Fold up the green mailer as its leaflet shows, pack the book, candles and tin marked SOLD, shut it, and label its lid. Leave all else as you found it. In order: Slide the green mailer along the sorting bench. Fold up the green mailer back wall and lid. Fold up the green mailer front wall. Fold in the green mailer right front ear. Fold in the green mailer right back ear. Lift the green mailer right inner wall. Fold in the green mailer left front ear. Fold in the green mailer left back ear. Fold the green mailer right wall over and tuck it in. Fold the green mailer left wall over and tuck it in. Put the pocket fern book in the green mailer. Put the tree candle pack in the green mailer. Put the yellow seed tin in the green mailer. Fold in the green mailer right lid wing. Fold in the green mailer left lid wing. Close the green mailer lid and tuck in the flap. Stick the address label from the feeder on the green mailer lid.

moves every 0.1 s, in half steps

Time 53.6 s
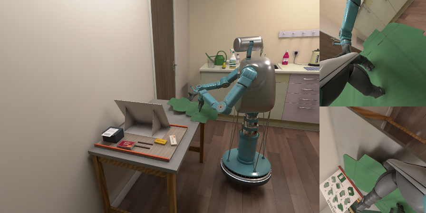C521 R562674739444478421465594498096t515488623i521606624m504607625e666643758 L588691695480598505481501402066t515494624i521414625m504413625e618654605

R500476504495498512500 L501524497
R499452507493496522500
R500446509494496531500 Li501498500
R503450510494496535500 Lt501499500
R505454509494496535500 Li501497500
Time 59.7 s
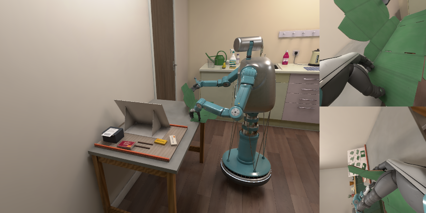C521 R580647737493466406424563483096t515488623i521604625m504607625e671642763 L570691645515598514559502419066t516495624i521413625m505415624e630652573

R558492478516472521500
R559494475516470521500 Lm498494502
R557498476516472521500
R557514474513486525500 Lm498494502
R555530475512502530500 Lt498498500m498493502
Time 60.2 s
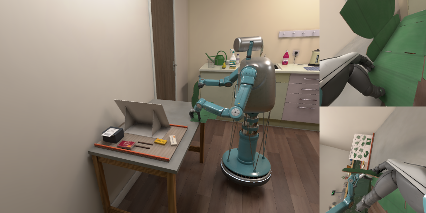C521 R598647730519481404417549474096t515488623i521604625m505607625e679644765 L570691645515598514559503419066t516494624i521413625m505415624e630652573

R555540475511510533500
R552546474509512534500m499498501 Lm498492502
R544550476511512533500 Lt498498501m498492503
R536552478514512534500
R529556482514514534500 Lm498491503
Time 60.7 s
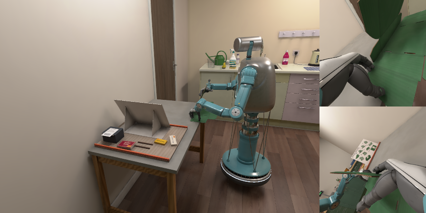C521 R611660724512497401403522488096t515488623i521604625m505606626e698654759 L570691645514598514559503419065t515494625i521413625m504415625e630652573

R525558482512514530500m498499500 Lt498498500
R517558484513516525500 Lm498490502
R509556486515518515500e535512472
R498550488515520499500 Lm497489501
R489542492513522482500 Lt498498500
